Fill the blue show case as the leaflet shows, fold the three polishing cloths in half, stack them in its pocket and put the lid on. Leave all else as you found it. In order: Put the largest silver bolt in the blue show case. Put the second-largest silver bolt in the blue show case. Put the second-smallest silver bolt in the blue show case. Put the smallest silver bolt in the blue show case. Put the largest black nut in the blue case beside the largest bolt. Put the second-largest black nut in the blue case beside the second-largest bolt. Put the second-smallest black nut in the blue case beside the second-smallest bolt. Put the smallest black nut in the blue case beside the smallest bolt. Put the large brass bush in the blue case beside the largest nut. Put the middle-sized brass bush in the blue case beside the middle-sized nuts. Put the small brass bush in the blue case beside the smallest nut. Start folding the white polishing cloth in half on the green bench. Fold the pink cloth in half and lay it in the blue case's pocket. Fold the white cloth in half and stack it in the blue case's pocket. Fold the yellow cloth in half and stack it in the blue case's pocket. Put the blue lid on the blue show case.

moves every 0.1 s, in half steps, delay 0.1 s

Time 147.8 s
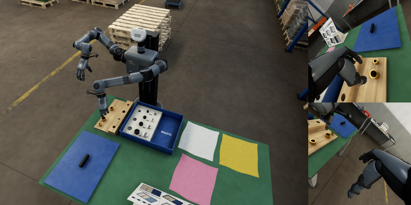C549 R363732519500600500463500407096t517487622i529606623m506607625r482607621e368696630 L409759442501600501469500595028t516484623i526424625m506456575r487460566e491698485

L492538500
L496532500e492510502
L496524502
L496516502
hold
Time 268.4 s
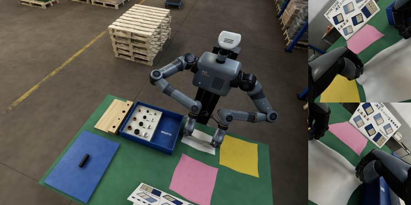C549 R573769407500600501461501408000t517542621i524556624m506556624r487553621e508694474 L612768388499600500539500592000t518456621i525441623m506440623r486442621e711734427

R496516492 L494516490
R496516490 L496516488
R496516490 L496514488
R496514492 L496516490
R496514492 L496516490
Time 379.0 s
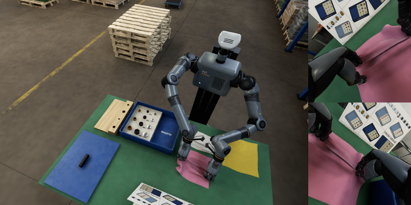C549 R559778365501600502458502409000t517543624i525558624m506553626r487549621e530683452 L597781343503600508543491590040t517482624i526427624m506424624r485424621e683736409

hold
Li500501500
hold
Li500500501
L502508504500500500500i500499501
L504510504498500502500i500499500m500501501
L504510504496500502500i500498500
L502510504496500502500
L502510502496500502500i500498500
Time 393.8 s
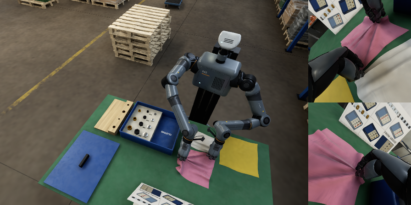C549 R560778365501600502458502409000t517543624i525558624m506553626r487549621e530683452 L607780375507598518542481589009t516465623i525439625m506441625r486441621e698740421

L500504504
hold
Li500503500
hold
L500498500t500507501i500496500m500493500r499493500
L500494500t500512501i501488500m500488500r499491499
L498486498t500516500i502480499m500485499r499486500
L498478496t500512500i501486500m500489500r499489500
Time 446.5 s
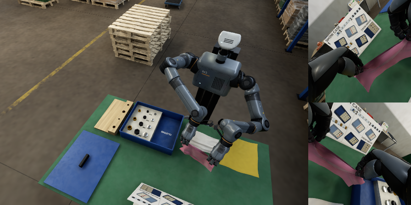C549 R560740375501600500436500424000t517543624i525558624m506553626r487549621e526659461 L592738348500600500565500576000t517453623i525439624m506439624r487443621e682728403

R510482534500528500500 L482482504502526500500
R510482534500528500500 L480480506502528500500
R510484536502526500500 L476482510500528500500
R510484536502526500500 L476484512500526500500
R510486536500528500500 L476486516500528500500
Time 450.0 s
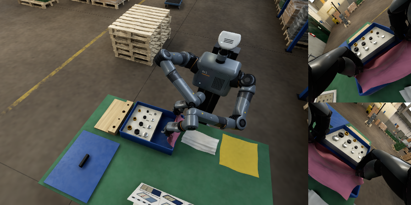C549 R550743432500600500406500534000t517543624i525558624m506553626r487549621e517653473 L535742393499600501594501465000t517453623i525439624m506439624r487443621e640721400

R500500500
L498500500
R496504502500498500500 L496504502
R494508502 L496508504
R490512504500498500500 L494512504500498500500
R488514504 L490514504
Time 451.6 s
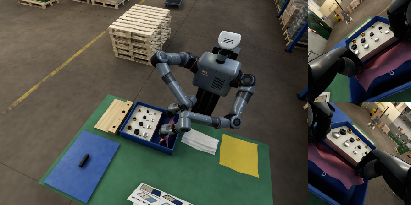C549 R539757436500600500404500528000t517543624i525558624m506553626r487549621e512658477 L527755396500600500596500470000t517453623i525439624m506439624r487443621e635725405

R484526506 L486526506498498502500
R484524504 L486526504
R484526506500498500500 L488526506500498500500
R486526506 L486524506e492492500
R486526506 L486526504e494486494
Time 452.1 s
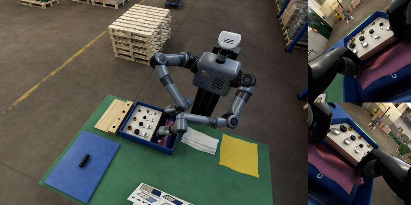C549 R535764438500600501404500527000t517543624i525558624m506553626r487549621e510662478 L523763398500600500596500472000t517453623i525439624m506439624r487443621e632726407

R488526506 L488526502e494492498
R488526504 L490526504
R490526502 L490526506
R490524504 L492524504
R492522504 L492522504
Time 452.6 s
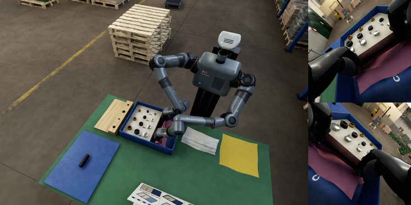C549 R532772439500600501404500527000t517543624i525558624m506553626r487549621e509666477 L519770399500600500596500472000t517453623i525439624m506439624r487443621e630725408

R494518504 L492518504
R494514504 L494516502
R496512502 L496512502
R496510500 L498508502
R498504500500498500500 L498504500
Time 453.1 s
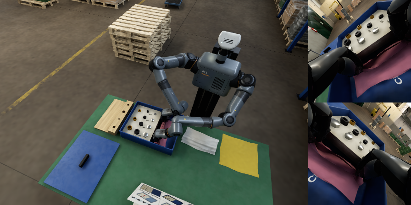C549 R530776440500600500404500527000t517543624i525558624m506553626r487549621e508668477 L518774400500600500596501472000t517453623i525439624m506439624r487443621e627726410

L500502500
hold
L502500500500498500500
hold
hold
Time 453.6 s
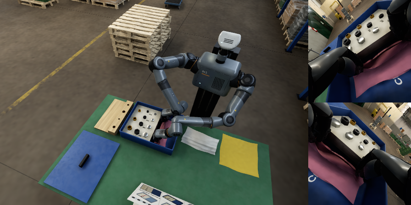C549 R530776440500600500403500526000t517543624i525558624m506553626r487549621e508669477 L518775400499600500596501473000t517453623i525439624m506439624r487443621e627726410

R502492500 L502492500
R504484498 L504484498
R508478498 L506476498
R510472498e504480502 L508470498
R512464496e504476504 L512464496
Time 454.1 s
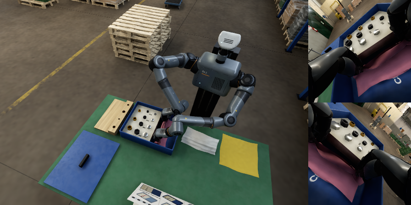C549 R531773439500600500403500526000t517543624i525558624m506553626r487549621e508667477 L519771399499600500596501473000t517453623i525439624m506439624r487443621e628725409

R514460496e502478508 L514458494
R514456496e504476510 L514454496
R516450496e506470510 L514452494
R518450494500502500500 L516450494
R520452494 L518448494
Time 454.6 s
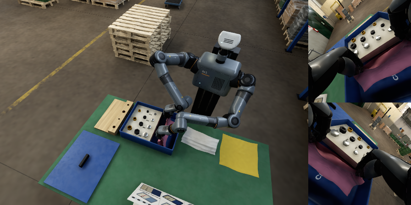C549 R535760438500600500403500526000t517543624i525558624m506553626r487549621e510660479 L522759398499600500596501473000t517453623i525439624m506439624r487443621e632723405

R522452494 L522452492
R522452492 L524452490
R524454490 L524452492
R526454490 L524454490
R526454490 L526454490
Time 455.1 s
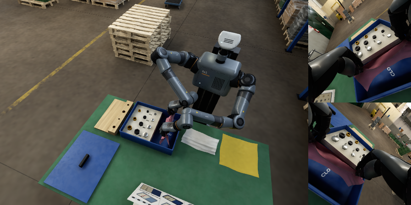C549 R541747436500600500404500527000t517543624i525558624m506553626r487549621e512654481 L529745396499600500596501473000t517453623i525439624m506439624r487443621e637720401

R526454490 L526454490
R528456490 L528456490
R532460490 L532460488
R538468486 L538468486
R544476484 L544476484
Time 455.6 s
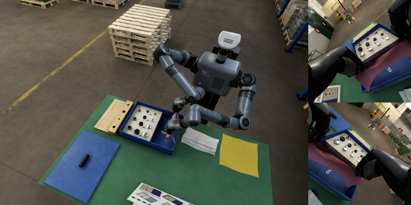C549 R549735433500600500404500527000t517543624i525558624m506553626r487549621e515649479 L537734393499600500596501473000t517453623i525439624m506439624r487443621e642717397

R548486482 L548486482
R550494480e534494464 L548492482
R550502482 L548500482
R546508484 L546508484
R530526488 L532528488
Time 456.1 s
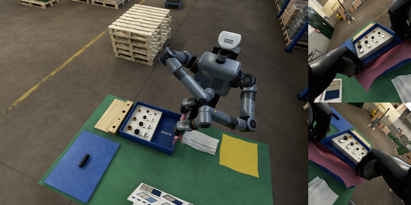C549 R563733428500600501404500527000t517543624i525558624m506553626r487549621e524648470 L550731388499600500596501473000t517453623i525439624m506439624r487443621e652718395

R512542494 L514542494
R490544504 L490546504
R472538510 L472540510
R460530516 L458528516
R454522520 L454520518
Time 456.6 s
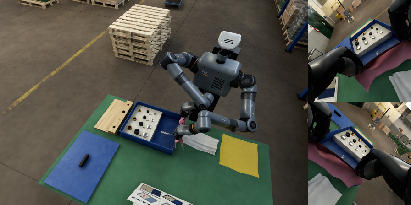C549 R562743428500600501404500527000t517543624i525558624m506553626r487549621e525652465 L550742388500600500596500473000t517453623i525439624m506439624r487444621e655722397

R456522518 L456524518
R460528516 L460528516
R466534512 L468534512
R474536508 L476538508
R484536506 L484536508
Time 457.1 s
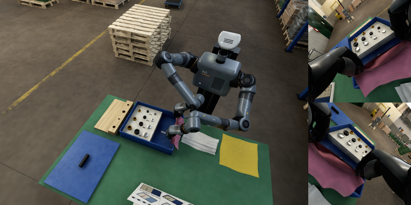C549 R551751432501600500404500527000t517543624i525558624m506553626r487549621e518655471 L538750392500600500596500473000t517453623i525439624m506439624r487444621e646723399

R490532504e498510494 L490530506
R492524504e498506496 L492524504
R494518504e498506498 L494518502500500502500
R496510502 L496510502
R498504500
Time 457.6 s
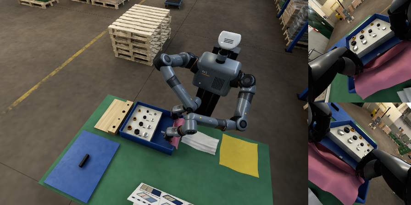C549 R548758433500600500404500527000t517543624i525558624m506553626r487549621e517659470 L536757393499600500596501473000t517453623i525439624m506439624r487444621e644726402

R500500500
L502500500
hold
L500500500
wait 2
R498504500 L498506500
R498510502 L498512502
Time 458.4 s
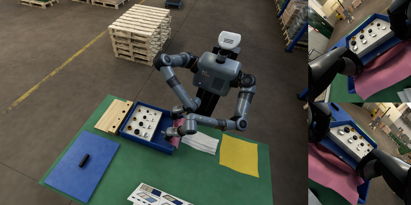C549 R548758433500600500404500527000t517543624i525558624m506553626r487549621e517659470 L536757393499600500596501473000t517453623i525439624m506439624r487444621e644726402

R496516502 L496516502
R494520502 L494518502
R494522502 L494520502
R494524504 L494524502
R492524504 L494526504
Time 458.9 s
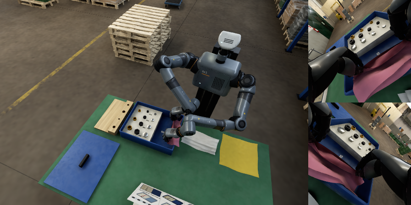C549 R546763434501600500404500527000t517543624i525558624m506553626r487549621e517661469 L534761393499600500596501473000t517453623i525439624m506439624r487444621e643727403

R490524504 L490526504
R490524504 L488524504
R488524504 L488524506
R484524506 L486522506
R482522506 L484520506
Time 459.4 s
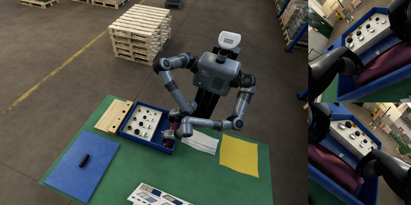C549 R544770435500600500404500527000t517543624i525558624m506553626r487549621e516665468 L531769394499600500596501473000t517453623i525439624m506439624r487444621e641729405

R482518506 L482520508
R480516508 L480518508
R478514510 L478514510
R478512510 L476512510
R476510510 L476510510
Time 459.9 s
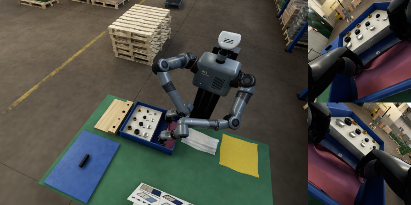C549 R538775437500600500404500527000t517543624i525558624m506553626r487549621e514667470 L526774396499600500596501473000t517453623i525439624m506439624r487444621e636729408

R476508510 L476506508
R478504508 L476504508
R480502508 L478504510
R482502508 L482504508
R484502506 L484500506
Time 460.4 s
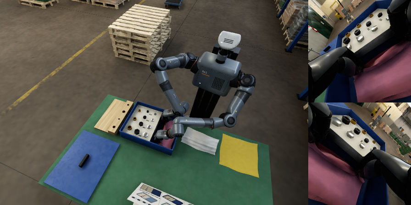C549 R532777439501600500404500527000t517543624i525558624m506553626r487549621e511667473 L519776399499600500596501473000t517453623i525439624m506439624r487444621e629728410

R488500504 L488500504
R490500504 L492500504
L496500502500502500500
hold
hold
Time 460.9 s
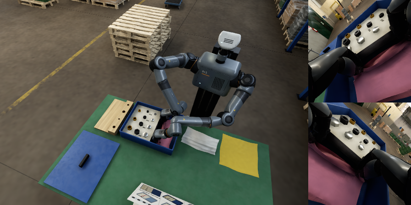C549 R529777440500600500404500527000t517543624i525558624m506553626r487549621e510667476 L516776400499600500596501472000t517453623i525439624m506439624r487444621e626727412

hold
R498500500500500504500 L498500500500500504500
R498500500502500510500 L498500502502500510500
R498502500504500514500 L498502502504500514500
R496502502504500516500 L498504502506500516500
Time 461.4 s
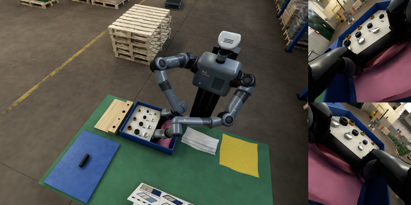C549 R528777440495600501404495527000t517543624i525558624m506553626r487549621e511667474 L516776400494600501596506472000t517453623i525439624m506439624r487444621e627728412

R496502502504500518500 L496504502506500518500
R496502502504500518500 L496504502506500518500
R496502502504500512500 L496502502504500512500
R496502502502500506500 L498502500502500506500
R496502502502500504500 L498500500500500504500
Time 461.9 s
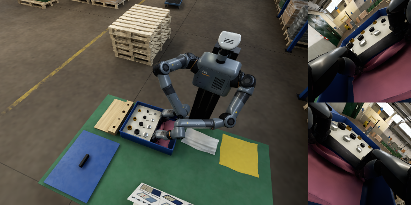C549 R527778440482598505405481526000t517543624i525558624m506553626r487549621e515670467 L515777401480598506594521473000t517453623i525439624m506439624r487444621e631732413

hold
hold
hold
R498500500
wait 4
Rt501508497i500497499m500497498r500503500 Lt500498499i500503500m500501500r500499500
Rt500497499i500502500m500505499r499508500 Lt500508500i500499500m500498500r500495500
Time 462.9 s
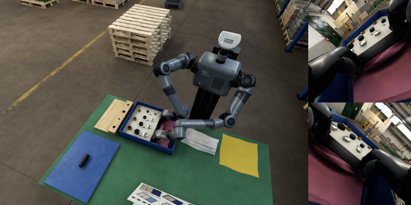C549 R527778440480598506406479526000t517543624i525558624m506552626r487549621e516670466 L514777401479598506594522473000t517453623i525439624m506439624r487443621e632733413

Rt500487500i501507500m500510500r499511500 Lt500517501i500496500m500495500r499491500
Rt499485500i501508500m500513500r499514500 Lt500518501i500495500r499492500
Rt499487500m500516501r499509500
Rt500494500m500516502 L498502502
R492502504t500498500m500516502r499508500 L498502502
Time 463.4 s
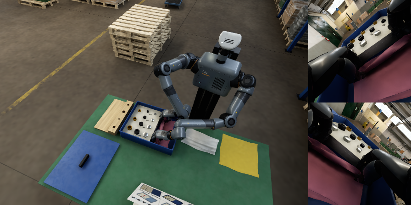C549 R528778440480598506406479526018t517528623i525566624m506557622r486562620e517670465 L515777400479598506594522473021t517472623i525434624m506434624r486434621e632733413

Rm500517503r499507500
Rm500517503r499507501
Rm500517504
R486500506m500518504r499506501 L496498502
R482498508m500518505 L494496504
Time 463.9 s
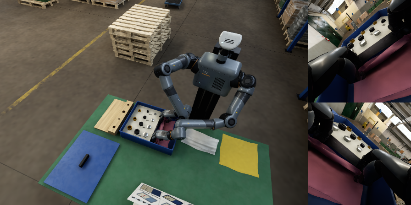C549 R529778440480598506406479526021t517527624i525566624m506562622r486566620e517671465 L515777400479598506594522473022t517472623i525434624m506434624r486434621e632733413

R482494510m500518505 L494492504
R482490510m500519504r500506501 L494490504
R482488508498500498500m500518504r500505502 L492486502500500498500
R482484506498500494500m500519504 L492482502500500496500
R484480506498498492500r500500501 L494478502498500494500
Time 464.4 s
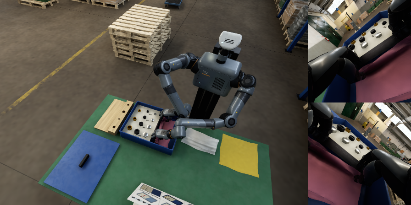C549 R528774440480598505406480527023t517527624i525566624m506565624r485570622e516669467 L514773401480598506594521473022t517472623i525434624m506434624r486434621e632732412

R488478506498498490500r500498500 L496474500498500492500
R494472504498500490500r500496499 L498468500498500490500
R502464500498500490500m500509502 L502462498498498490500
R508456496496500490500m500491499 L508456496496498490500e498472480
R512452496496498488500m500486497 L512452494496500490500e500460470
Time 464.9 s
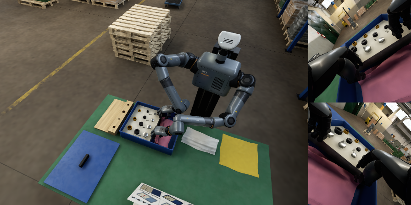C549 R527766441489599503404488527031t517527624i525566624m506581628r486567621e512662475 L514765401488599504595513473022t517472623i525434624m506434624r486434621e629728410

R514450496496498488500m500487497r500499500 L514450494496500490500e500460472
R514450494498500490500 L514450496498500490500
R516454494498502492500 L514452494498500492500
R516458494498500494500 L514456494498500494500
R514466496500500494500 L514466494500500494500
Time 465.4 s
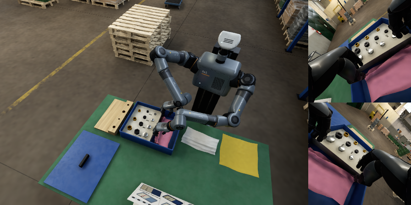C549 R531753439498600500404498527023t517527624i525566624m506566624r486566621e510654484 L519752399496600500596504473022t517472623i525434624m506434624r486434621e630719404

R512476498500500496500 L512474496500502494500
R506484498 L506486500
R502494498500500498500
R500500500
hold
